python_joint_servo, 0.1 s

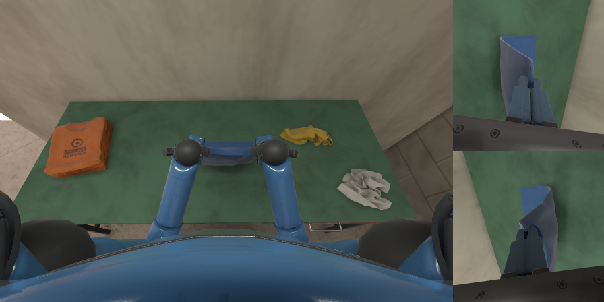R joints -18 -5 135 -9 -99 -80, 460 -128 1128, 54 1 -84, -84 -7 -54, 3. L joints -23 -3 133 -13 -100 -80, 459 105 1128, 54 1 -84, 84 -13 53, 6. Torso joints 840. Base. Head 0 60. Camera 96 0 1749, 50 0 -87, 0 -100 0
right.servo_j([-0.320, -0.081, 2.353, -0.166, -1.725, -1.395])
right.gripper.move(0.003)
left.servo_j([-0.408, -0.058, 2.330, -0.223, -1.739, -1.393])
left.gripper.move(0.006)
torso.move(0.840)
base.move(0.000, 0.000, 0.000)
head.move(-0.001, 1.051)

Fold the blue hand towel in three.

right.servo_j([-0.335, -0.136, 2.356, -0.156, -1.734, -1.373])
right.gripper.move(0.000)
left.servo_j([-0.427, -0.114, 2.336, -0.211, -1.751, -1.364])
left.gripper.move(0.007)
